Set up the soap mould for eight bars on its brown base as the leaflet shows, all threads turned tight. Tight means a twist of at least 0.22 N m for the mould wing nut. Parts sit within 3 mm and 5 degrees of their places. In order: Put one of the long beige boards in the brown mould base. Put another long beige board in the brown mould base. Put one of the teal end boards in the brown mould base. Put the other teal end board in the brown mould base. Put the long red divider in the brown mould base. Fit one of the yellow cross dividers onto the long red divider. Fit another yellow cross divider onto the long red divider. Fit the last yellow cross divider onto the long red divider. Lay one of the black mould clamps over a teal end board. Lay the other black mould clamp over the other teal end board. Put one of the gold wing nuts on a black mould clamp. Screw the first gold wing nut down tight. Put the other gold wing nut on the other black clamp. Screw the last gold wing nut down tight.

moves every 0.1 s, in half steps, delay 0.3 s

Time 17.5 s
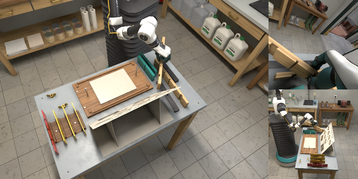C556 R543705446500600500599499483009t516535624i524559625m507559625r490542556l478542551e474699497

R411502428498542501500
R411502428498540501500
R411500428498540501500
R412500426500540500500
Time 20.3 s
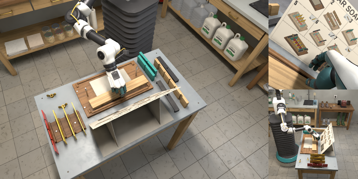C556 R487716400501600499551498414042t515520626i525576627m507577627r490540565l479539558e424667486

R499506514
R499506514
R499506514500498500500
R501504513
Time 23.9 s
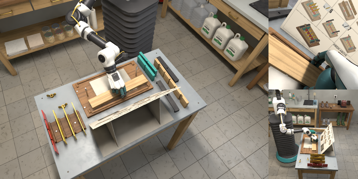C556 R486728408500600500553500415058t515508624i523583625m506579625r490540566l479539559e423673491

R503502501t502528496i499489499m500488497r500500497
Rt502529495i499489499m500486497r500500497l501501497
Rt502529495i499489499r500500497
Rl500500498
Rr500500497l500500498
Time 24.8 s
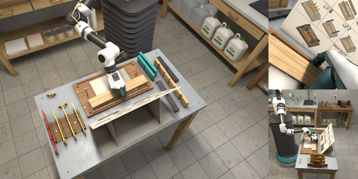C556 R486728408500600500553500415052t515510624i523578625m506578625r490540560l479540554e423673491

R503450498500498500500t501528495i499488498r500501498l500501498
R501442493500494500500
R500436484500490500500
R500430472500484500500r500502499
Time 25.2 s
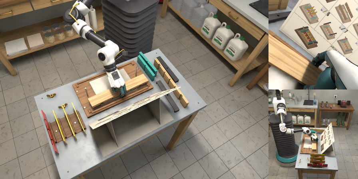C556 R486724407500600500553500415052t515511624i523578626m506578625r490541557l478541552e421669490

R503428464500478500500
R500424456500474500500
R501438465500478500500
R503464485500488500500
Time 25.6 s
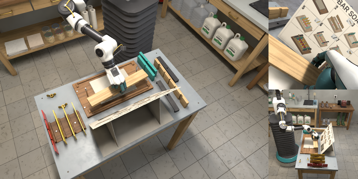C556 R486712403500600500560500420052t515511624i523578625m506578625r490543556l478542551e418655484

R502488499500496500500
hold
hold
hold
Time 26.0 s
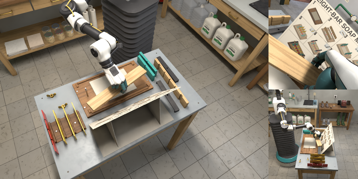C556 R486702397500600500569500428052t515511624i523578625m506578625r490543555l478542551e421653480

hold
B501504496
B503515485
B505529469
B508543455
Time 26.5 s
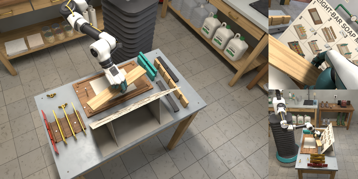C556 R486702397500600500569500428052t515511624i523578625m506578625r490543555l478542551e422653479

B511552446
B511555444
B511552447
B509543454
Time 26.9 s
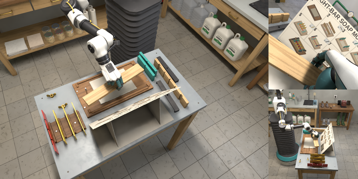C556 R480703405500600501563500423052t515511624i523578625m506578625r490543555l478542551e423653493

B506531467
B503515483
R495500498
hold
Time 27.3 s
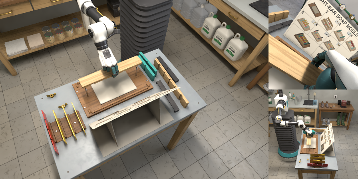C556 R475701423500600500550500414052t515511624i523578625m506578625r490543555l478542551e431653518

hold
hold
hold
hold
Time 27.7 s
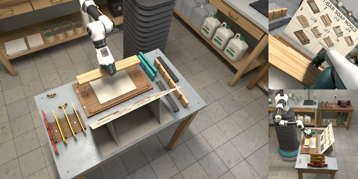C556 R472703425500600500548500412052t515511624i523578625m506578625r490543555l478542551e432654522

hold
hold
hold
hold
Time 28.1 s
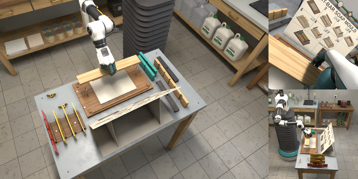C556 R473702426500600500548500412052t515511624i523578625m506578625r490543555l478542551e432653522

R498510513500498500500
R491528521501496497500
R491550517
R495562507
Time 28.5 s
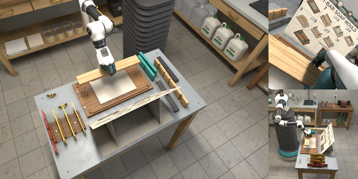C556 R472703425500600500548500412052t515511624i523578625m506578625r490543555l478542551e432653522

R503566501
R505560497
R506550499
R504536500
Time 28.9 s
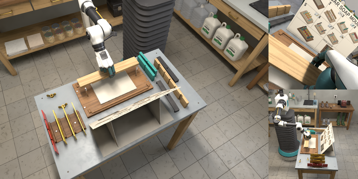C556 R471712428502600501549500413052t515511624i523578625m506578625r490543555l478542551e432656524

R503516501
hold
hold
hold
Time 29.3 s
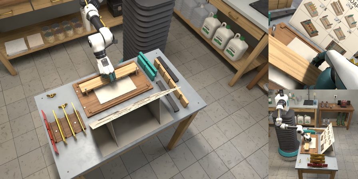C556 R471723427502600501549500413052t515511624i523578625m506578625r490543555l478542551e438669525

hold
hold
R501494502
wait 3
R503500501
R503504501
R503508501499500503500
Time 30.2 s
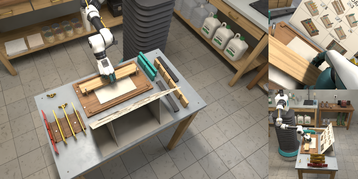C556 R471724427502600501549500413052t515511624i523578625m506578625r490543555l478542551e439669525

R502508499
R503512501
R504514503
R501508502
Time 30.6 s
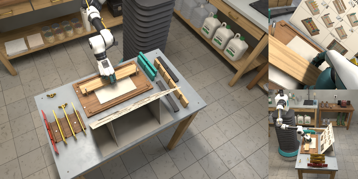C556 R471726427501600500549500413052t515511624i523578625m506578625r490543555l478542551e440671525

R501500502
hold
hold
Rt501515499i500494500m499493499
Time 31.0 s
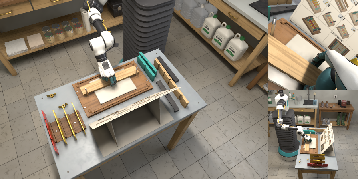C556 R471728426500600500549500413052t515511624i523578625m506578625r490543555l478542551e442673525

Rt500501500i500500501m500499500
Rt500498500i500502500m500502500
Rt500496500i500504500m500504500
Rt500492500i500512500m500512500r500499502l500499501
Rt500492500i500514500m500514500r500496503l501498505
Rt500496500i500514499m500514500r500499505l500499504
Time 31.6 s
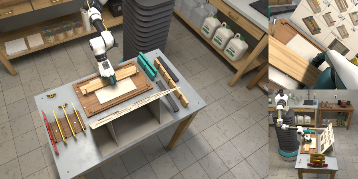C556 R471728427501600500549500413056t515508624i523579626m506579625r490543555l478542551e442673525

Rt500501500i500506499m500509500r500499504l501498504
Ri500499500m500506500r500500507l500499504
Ri500496500l501499504
Rm500502500l500501503
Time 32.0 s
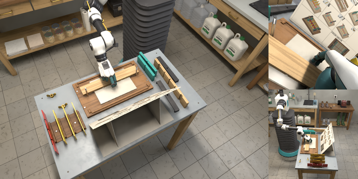C556 R471728426500600500549500413077t515501624i523594625m506592625r490541559l478540555e442673525

Rm501500500l500500502
Rm501499500l500500501
Rm501498500
R503500498t500501500i500499500m500500501
R506500494t500506500i500497500m500497500l500500499
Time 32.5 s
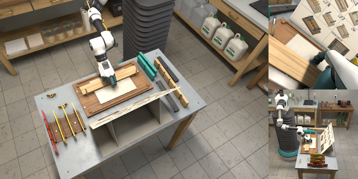C556 R471728426500600500549500413075t515503624i523590625m506595625r490540566l478539559e442673525

R508500491t500511500i500495500m500495500r500500497l501500497
R508500491i500494500m500496500
R508500491t500508500
R508500491t500507500i500498500r500500497l501500498
R507496492t500499500i500506500m500502501r500500502l500500503
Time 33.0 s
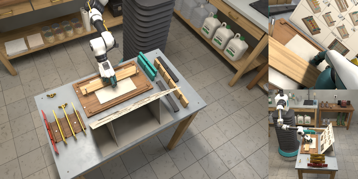C556 R472728425500600500549500413069t515505624i523588625m507591625r490540565l479539558e444675524

R506488494t500501500i501508500m500504501
R505484497i501508500r500500502
R504480500t500505501i500502500r499500502
R503476501i500499500
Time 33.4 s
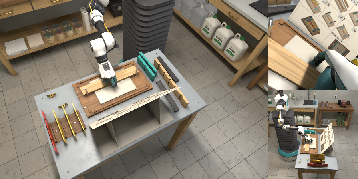C556 R473728424501600500549500413070t515501624i523585625m506587625r491540562l479539556e446676523

R502476499t501507501m500499500
R503478498t501508501
R505480497
R503480498t500502500
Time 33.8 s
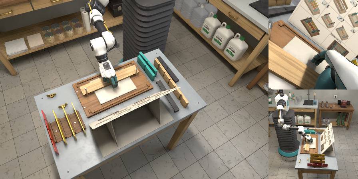C556 R473726424500600501549500413077t515499624i524592625m507591625r490540565l479539560e445675523

R503482498t500498499
R503482496
R505484497
R505484497
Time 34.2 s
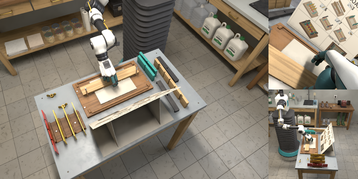C556 R473723423500600500549500413069t516506625i524591625m507590626r490540566l479539560e444673522

R506484494
R506484494
R506486494
R506486494
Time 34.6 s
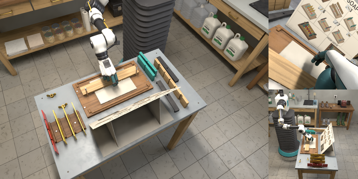C556 R474720422500600500549500413072t515504624i524591625m507590626r490540566l479539560e445673521

R505488493
R507488492
R508488491
R509492492
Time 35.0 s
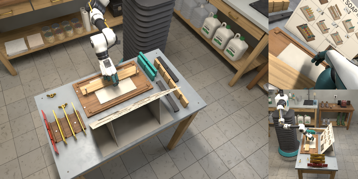C556 R475717421500600500549500413072t515504624i524591625m507590626r490540566l479539560e446673520

R508492491
R508492491
R508492491
R508496491
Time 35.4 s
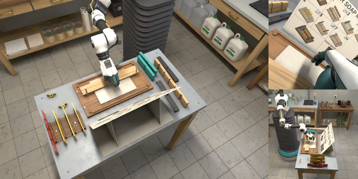C556 R476716418500600500549500413072t515504624i524591625m507590626r490540566l479539560e449674517

R508494489
R504486495
R500474504
R492468518
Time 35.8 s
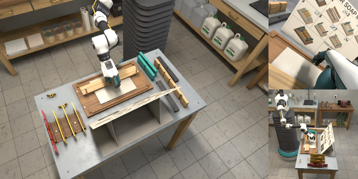C556 R477715416500600500549500413072t515504624i524591625m507590626r490540566l479539560e453675515

R484472529
R480474534
R482474533
R490482524
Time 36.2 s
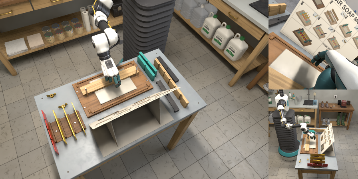C556 R477712416500600500549500413072t515504624i524591625m507590626r490540566l479539560e452674515

hold
R504496503500500500500
hold
hold
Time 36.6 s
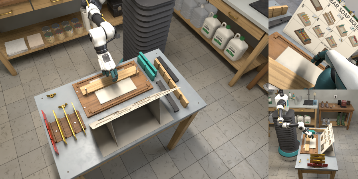C556 R474708422500600500549500413072t515504624i524591625m507590626r490540566l479539560e441666520

R495522512495500498500
R489548522490500494500
R485564527487500493500
R488560523487500493500
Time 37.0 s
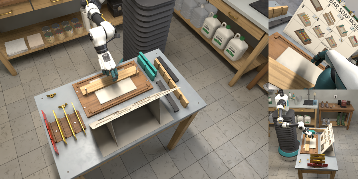C556 R474708422500600500549500413072t515504624i524591625m507590626r490540566l479539560e440666520

R494548515
R499534507496500497500
R503526501
R503524501
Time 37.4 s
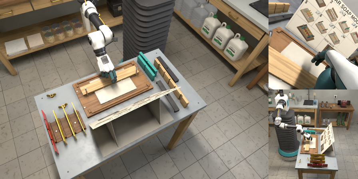C556 R472719426504600493549492413072t515504624i524591625m507590626r490540566l479539560e435664526

R505518497
R506508494
R508502493
R508502491t499501501
